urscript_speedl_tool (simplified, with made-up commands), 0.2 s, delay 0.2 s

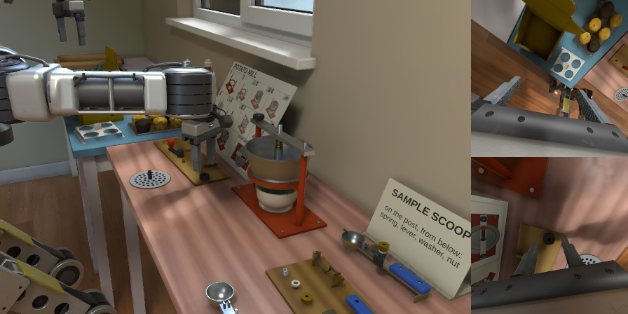R -76 441 988, 0 100 0, -55 0 -83, 46. L -525 195 1404, 0 100 0, 74 0 -67, 110. Base. Camera 494, 0 39 92, 100 -1 0

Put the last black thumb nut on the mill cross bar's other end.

right: speedl(in_tool([0.000, 0.000, 0.046, 0.00, 0.00, -0.04]), a=5)
right: rq_move(147)
left: speedl(in_tool([0.000, 0.000, 0.000, 0.00, 0.00, 0.00]), a=5)
left: rq_move(0)
set_base([0.000, 0.000, 0.00])
